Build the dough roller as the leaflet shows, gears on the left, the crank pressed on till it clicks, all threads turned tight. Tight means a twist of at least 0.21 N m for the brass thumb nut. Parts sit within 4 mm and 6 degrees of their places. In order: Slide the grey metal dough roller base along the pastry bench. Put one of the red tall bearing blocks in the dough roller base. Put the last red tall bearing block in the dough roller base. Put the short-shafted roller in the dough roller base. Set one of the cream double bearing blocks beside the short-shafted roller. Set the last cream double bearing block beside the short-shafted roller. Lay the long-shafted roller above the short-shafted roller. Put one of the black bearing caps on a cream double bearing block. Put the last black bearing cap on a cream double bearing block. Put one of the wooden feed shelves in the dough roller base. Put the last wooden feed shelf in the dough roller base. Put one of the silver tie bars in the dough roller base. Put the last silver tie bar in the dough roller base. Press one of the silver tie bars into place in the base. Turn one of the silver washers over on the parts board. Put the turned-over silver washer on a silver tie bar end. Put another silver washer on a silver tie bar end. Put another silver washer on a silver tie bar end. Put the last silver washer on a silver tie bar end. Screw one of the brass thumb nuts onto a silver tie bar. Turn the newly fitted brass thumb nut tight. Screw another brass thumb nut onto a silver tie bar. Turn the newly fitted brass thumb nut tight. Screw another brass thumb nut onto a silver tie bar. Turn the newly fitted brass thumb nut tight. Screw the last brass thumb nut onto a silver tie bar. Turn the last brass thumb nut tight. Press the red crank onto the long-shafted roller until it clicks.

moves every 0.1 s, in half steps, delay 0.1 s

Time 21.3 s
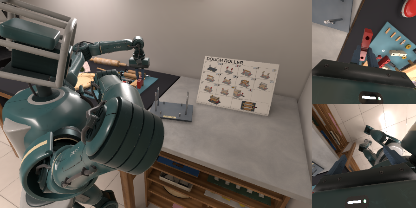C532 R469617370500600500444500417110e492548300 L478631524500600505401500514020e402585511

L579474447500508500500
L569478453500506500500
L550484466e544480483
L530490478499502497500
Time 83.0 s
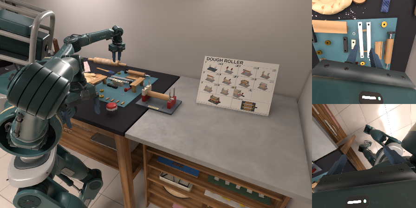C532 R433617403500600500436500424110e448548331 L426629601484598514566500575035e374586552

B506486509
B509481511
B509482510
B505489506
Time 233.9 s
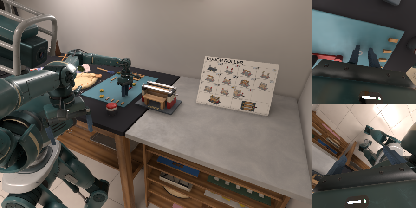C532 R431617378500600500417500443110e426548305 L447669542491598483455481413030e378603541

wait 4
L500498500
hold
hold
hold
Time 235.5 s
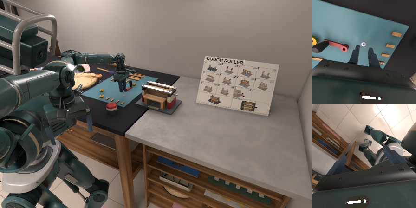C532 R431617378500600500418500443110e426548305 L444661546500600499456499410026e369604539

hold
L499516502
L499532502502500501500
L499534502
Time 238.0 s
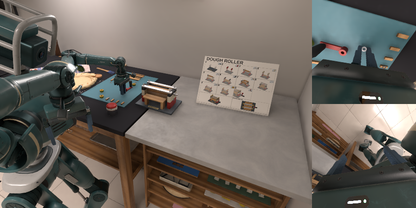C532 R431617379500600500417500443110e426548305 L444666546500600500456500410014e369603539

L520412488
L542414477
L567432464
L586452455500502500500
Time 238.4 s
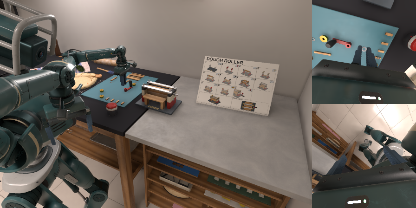C532 R431617379500600500417500443110e426548305 L448647544500600500456500410014e374604540

L593464450
L594466448500502500500
L585468453
L575470459499502497500
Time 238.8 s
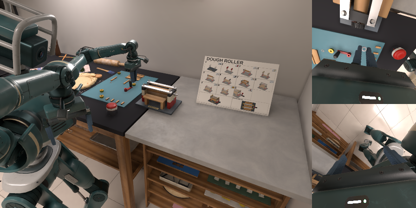C532 R431617379500600500418500443110e426548305 L467638533499600500455500411014e395601542

L557478470
L538486480
L516494491500500500500
L504498497
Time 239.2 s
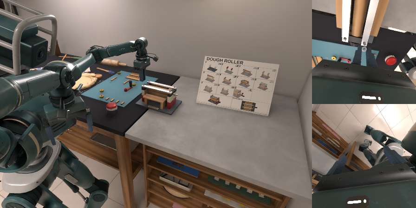C532 R431617378500600500418500443110e426548305 L480633526500600499454500411014e409599540

hold
hold
L500510500
L499520502
L499522502
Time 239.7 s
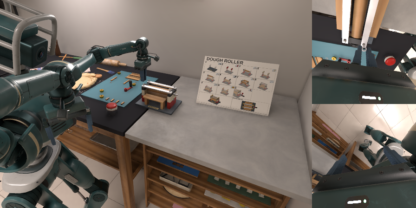C532 R431617378500600500418500443110e426548305 L481634526500600499454500411014e410599540

L500516500502500501500
L498508499
hold
hold
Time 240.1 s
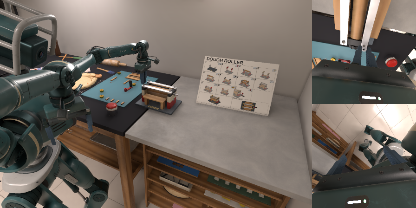C532 R431617378500600500417500443110e426548305 L481637526500600500454500411014e409600540

hold
L501506503
L501510503
L500512500
L500510500
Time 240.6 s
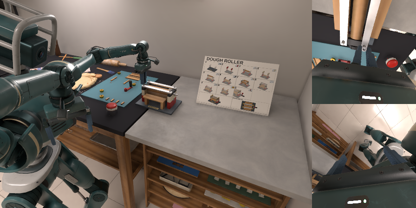C532 R431617378500600500417500443110e426548305 L481638526500600500454500411014e409600540

L500510500
hold
hold
hold
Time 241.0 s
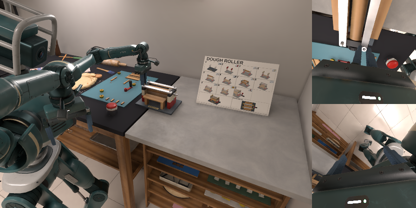C532 R431617378500600500417500443110e426548305 L481639526500600500454500411014e409600540

L499506502500500500500
L499512502
L502514501
L502512501
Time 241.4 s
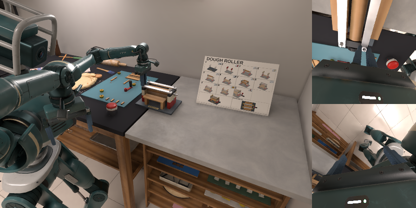C532 R431617378500600500417500443110e426548305 L481641526500600500454500411014e408600540

hold
hold
L499506502500500500516
hold
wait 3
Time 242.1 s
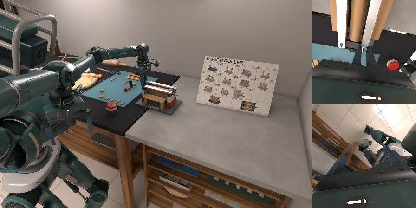C532 R431617378500600500417500443110e426548305 L481641526500600500454500411014e408601540

hold
L500506500
hold
hold
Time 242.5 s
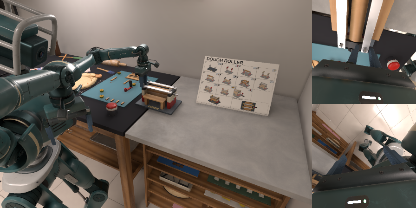C532 R431617379500600500418500443110e426548305 L481642526500600500454500411030e408601540

hold
hold
L495480502
L483464502
L452476504
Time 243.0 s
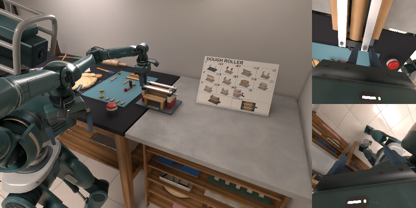C532 R431617379500600500417500443110e426548305 L480639526500600500454500411030e408600540

L424504506
L403518511
L396520512500498500500
Re499500502 L394518511e390516493
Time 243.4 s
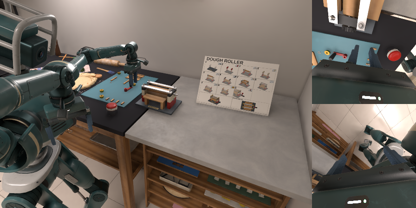C532 R431617379500600500418500443110e426548305 L462640528500600500454500411030e393601542

L392518510499498502500e388522485
L395520509497498501500e391522475
L394522511
L394522511e386500454
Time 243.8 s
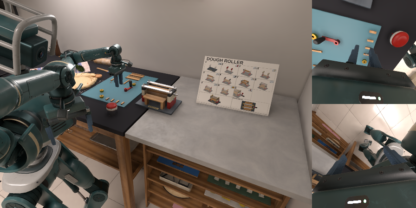C532 R431617379500600500418500443110e426548305 L439644530501600500455500411030e369605539

L402524508
L428542507499498502500
L460560506
L485556503
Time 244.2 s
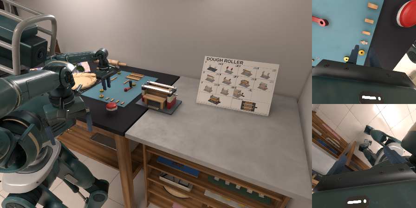C532 R431617378500600500417500443110e426548305 L421652532500600499456499410030e347605529

L496540500
L500520500
L500506500
hold
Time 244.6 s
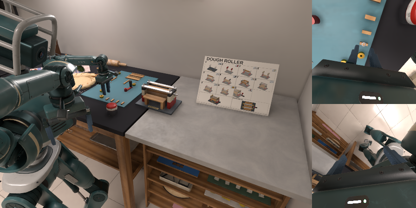C532 R431617378500600500417500443110e426548305 L420659532500600499456499410030e345604527

hold
L500518500503500499496e501508498
L499534502
L499534502500502500500
L499528502
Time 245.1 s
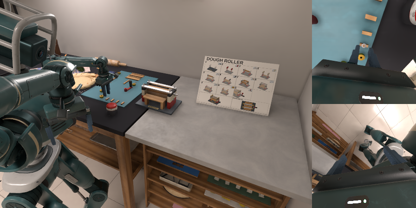C532 R431617379500600500418500443110e426547305 L420663532500600500456500410026e345605527

L500524500
L500520500
hold
L500504500
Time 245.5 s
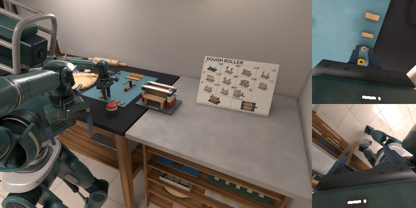C532 R431617378500600500418500443110e426547305 L420668532500600500455500411026e345605527

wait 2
L500504500500500500496
hold
L500504500500500500496
L502504501500500500496
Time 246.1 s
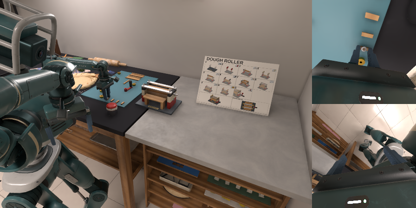C532 R431617378500600500418500443110e426547305 L419668532500600500455500411023e345605527

hold
L502504501500500500496
hold
L500504500500500500496
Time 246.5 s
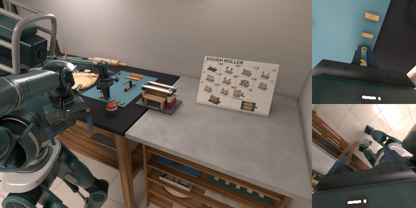C532 R431617378500600500418500443110e426547305 L420668532500600500455500411016e345605528

hold
L499504502500500500496
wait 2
L500482500e496506498
L500456500e495506497
L500432500e498500499
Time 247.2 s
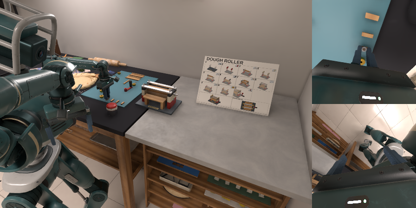C532 R431617378500600500418500443110e426547305 L420667532500600500455500411015e345605527

L504420500e506496506
L529422505e532496524
L560426507500500500500e567494543
L587448508e592490552
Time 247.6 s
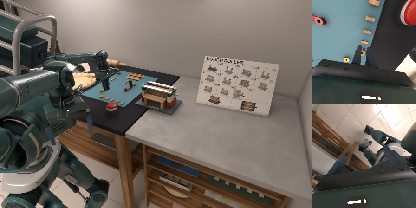C532 R431617378500600500418500443110e426548305 L422651533500600500455500411015e348605529

L602468510e605490550
L609476513
L609478513
L610478512
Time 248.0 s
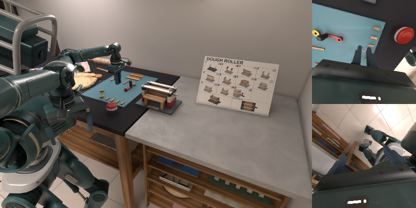C532 R431617379500600500418500443110e426548305 L443642535500600500455500411015e370603539

L610478512501502498500
L610478512
L605478512
L601478511
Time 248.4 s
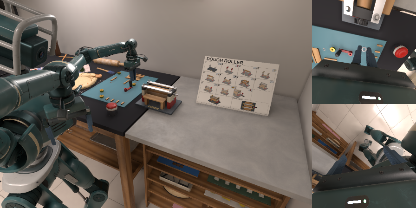C532 R431617379500600500418500443110e426548305 L466637537500600499454499411015e394601542

L589480512e587486481
L566486508
L544490508501500498500
L520496504
